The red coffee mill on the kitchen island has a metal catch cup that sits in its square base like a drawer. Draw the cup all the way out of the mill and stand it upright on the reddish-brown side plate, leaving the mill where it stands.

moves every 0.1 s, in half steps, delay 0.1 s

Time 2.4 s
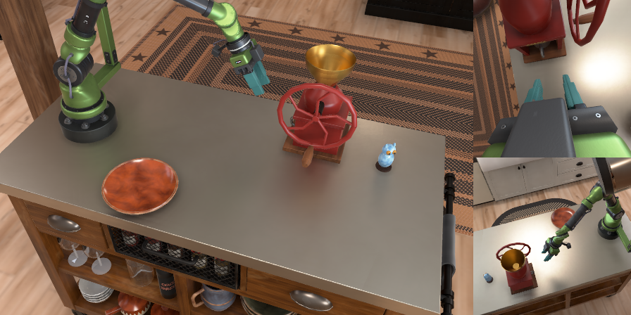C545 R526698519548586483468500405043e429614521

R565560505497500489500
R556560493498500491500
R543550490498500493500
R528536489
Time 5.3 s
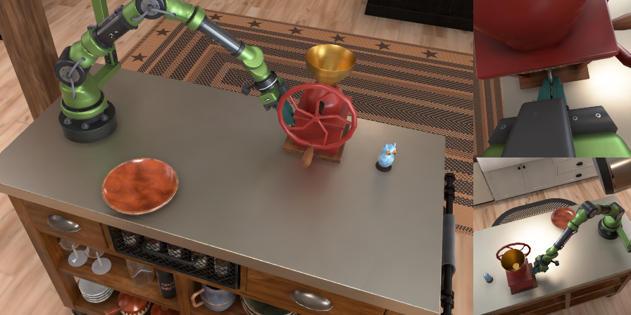C545 R545724517554582482468500405007e450632523

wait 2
R484496504
R468492511
R446492520
R428496525
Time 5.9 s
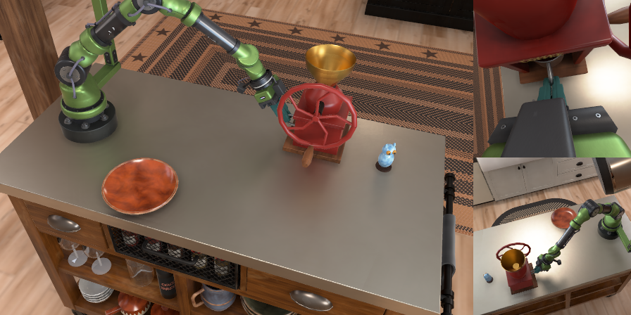C545 R538723519554582482468500405007e446628526

R415496527
R409496527500498500500
R405494512500496500500
R405492491500494500500
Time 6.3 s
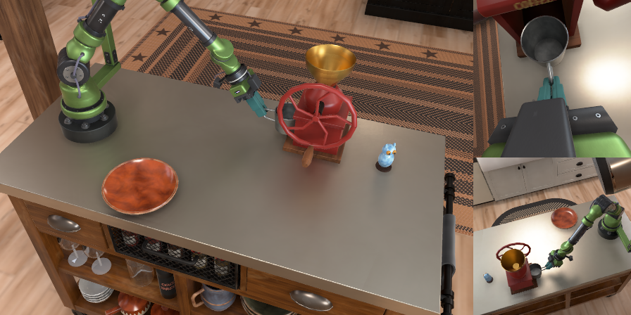C545 R521722524555582483469500405007e437620534

R410488467499490502500
R413486448499486502500
R418486432498484499500e447470474
R421484427498484499500e449474466
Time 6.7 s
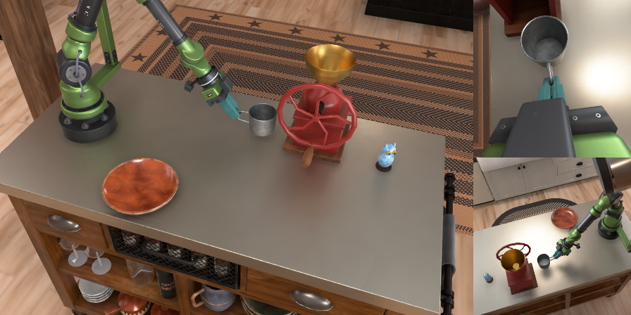C545 R499718513556582488479500402007e420611534

R424484424500482500500e449476452
R427484422500482500500
R427484422499484502500
R424486424499484502500
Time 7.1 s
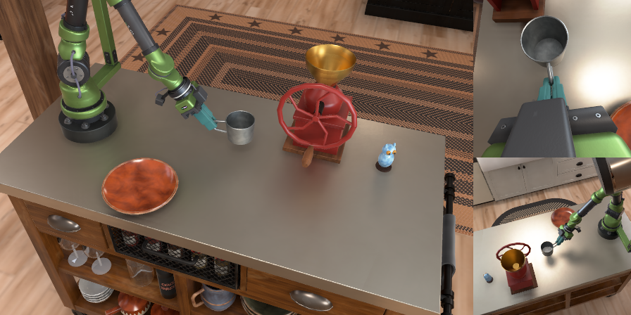C545 R483715497557582496493500400007e410606523

R421490427500482500500
R419492428498482499500
R416492430498482499500
R416494432500482500500
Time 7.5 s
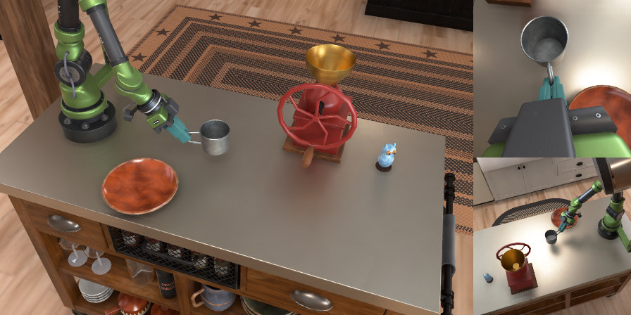C545 R467713483557582503505500400007e404605519

R415496434500482500500
R415498434499482502500
R412500437498482501500
R410502438498482499500
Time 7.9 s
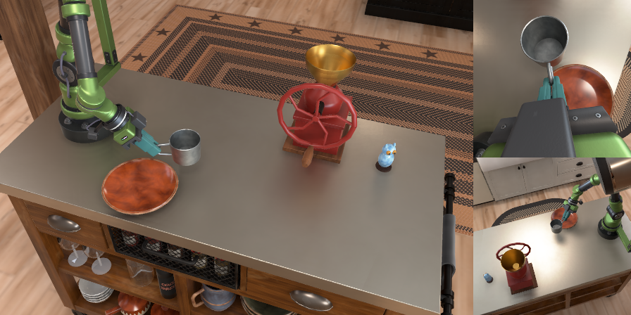C545 R446712467556582512521500402007e407607511

R412504439500482500500
R414508439500484500500
R423516448500484500500
R439524459500486500500
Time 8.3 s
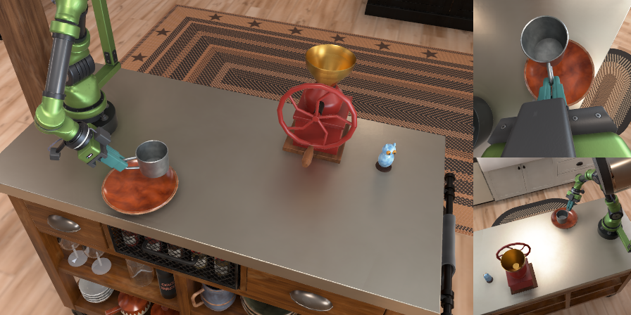C545 R429713456555582518532500405007e413611501

R462528472
R483526487498498499500
R495516496
hold
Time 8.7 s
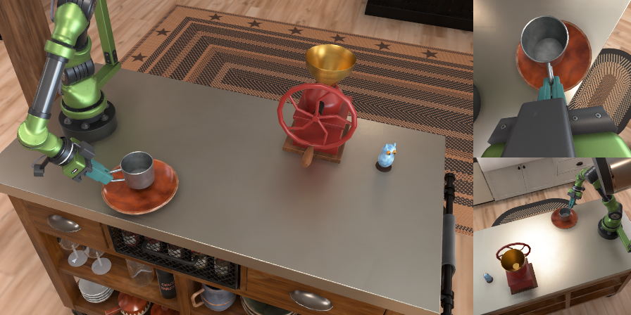C545 R422719451554582521537500407007e416617489

hold
hold
R500508500e512508495
R500516500e514514487
R500522500e511514484
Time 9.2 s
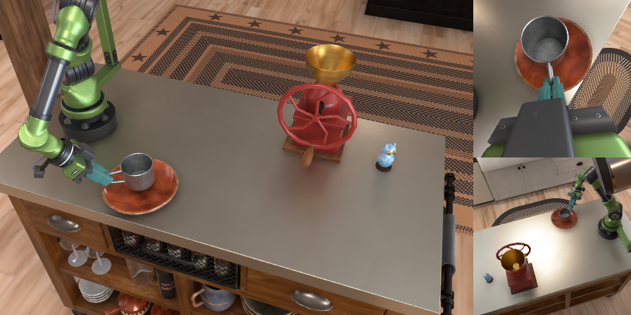C545 R422721451554582521537500407007e418619487

R500522500e506512485
R500516500
R500510500
hold
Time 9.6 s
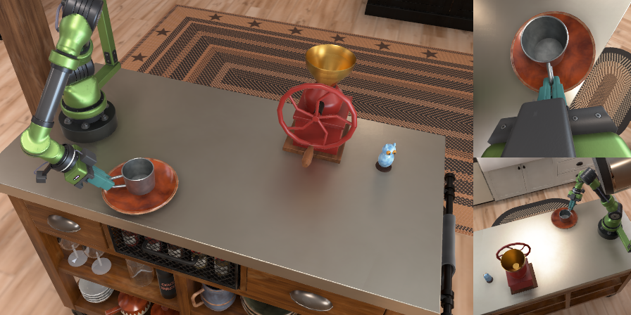C545 R422725451554582521536500407007e419621485

hold
R500502500499500502535
hold
hold
R500502500500500500500
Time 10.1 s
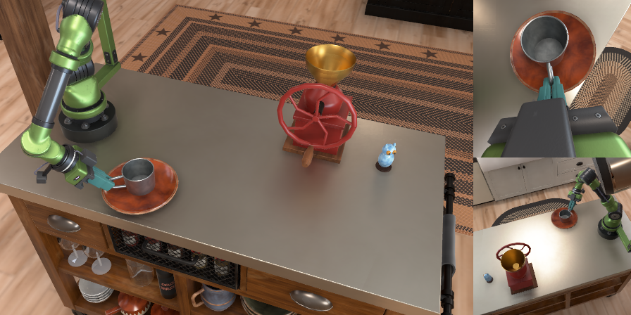C545 R422725451553582521536500407014e419621485

hold
hold
R500498500
R495490496
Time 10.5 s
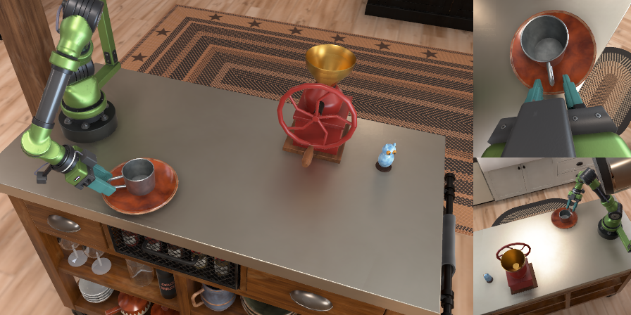C545 R422725451553582521537500407042e419621485

R487478494
R478464491
R472450490
R465438485
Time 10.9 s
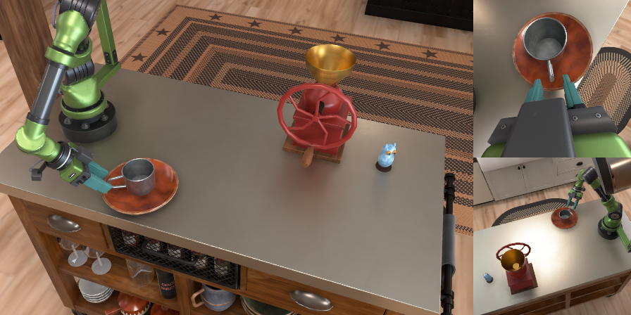C545 R419720450553582521537500407042e417619486

R461434484
R465440485
R470450489
R478464491
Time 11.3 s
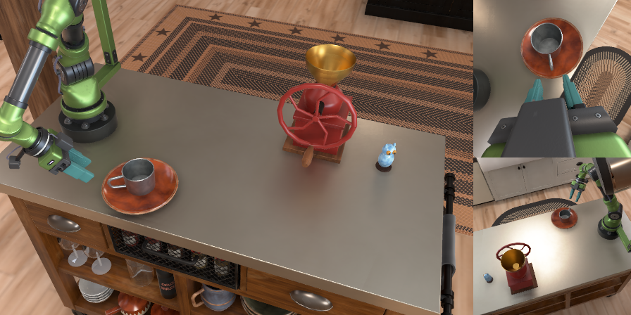C545 R411705447553582521536500407042e409613491

R487478496
R494488498
R498496499
hold
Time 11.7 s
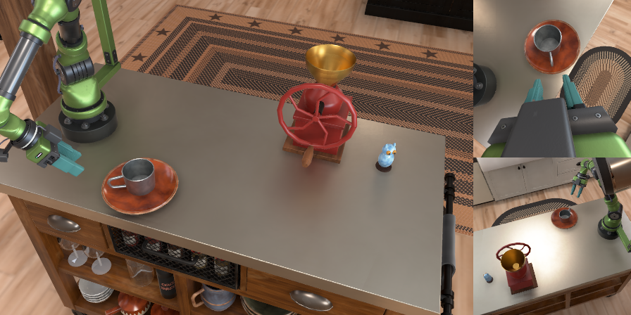C545 R408701446553582521537500407042e408612492

hold
hold
hold
hold
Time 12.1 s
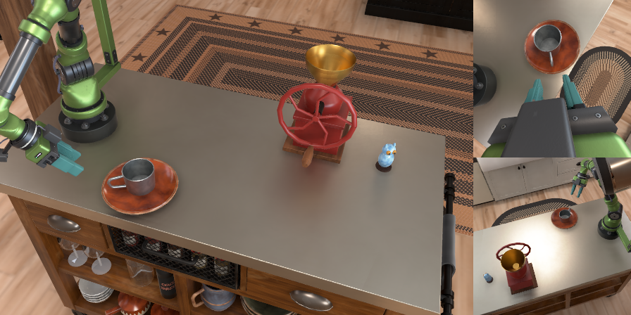C545 R408701446553582521536500407042e408613492

hold
hold
hold
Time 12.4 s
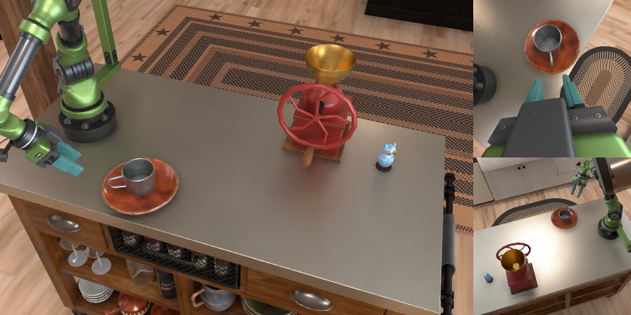C545 R408701446553582521536500407042e408613492

hold
hold
hold
hold
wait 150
done
